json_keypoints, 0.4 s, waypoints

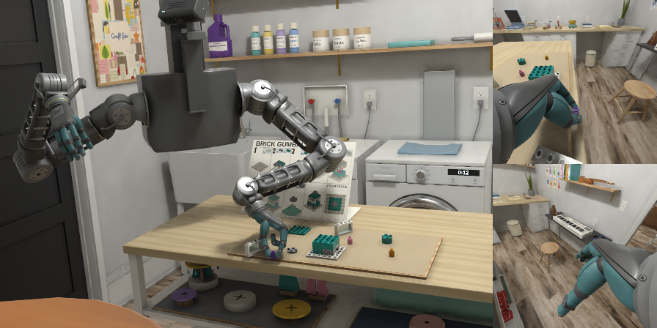R 380 -383 393, 11 41 -91, 97 -26 0, 96, tips 15 -12 123, 21 106 124, 4 106 125, -13 107 122. L 468 108 30, 44 -29 -85, -54 -84 0, 2, tips 15 -36 124, 16 -61 125, 7 -44 69, -10 -40 61. Base. Camera 1935 -416 645, -93 29 -21, 31 95 -7
{"right": {"points": [367.3, -431.4, 502.0, 324.0, -367.9, 393.2, 436.1, -397.5, 393.0], "thumb": [15.0, -12.1, 123.1], "index": [21.1, 105.7, 124.2], "middle": [4.0, 106.3, 125.3], "ring": [-12.5, 106.7, 121.6]}, "left": {"points": [415.3, 143.2, 131.4, 462.7, 99.1, 29.8, 474.3, 117.2, 29.7], "thumb": [15.0, -35.7, 123.9], "index": [15.5, -60.9, 125.1], "middle": [6.6, -43.6, 69.2], "ring": [-9.9, -40.1, 60.9]}, "base": [0.0, 0.0, 0.000]}

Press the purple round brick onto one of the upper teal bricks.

{"right": {"points": [367.3, -431.3, 501.7, 324.0, -367.8, 392.9, 436.1, -397.4, 392.7]}, "left": {"points": [443.4, 211.3, 188.1, 478.4, 157.1, 86.5, 493.2, 170.6, 86.4], "thumb": [16.3, -48.6, 119.8], "index": [17.5, -48.0, 120.7], "middle": [6.6, -43.6, 65.7], "ring": [-9.9, -41.1, 57.5]}}
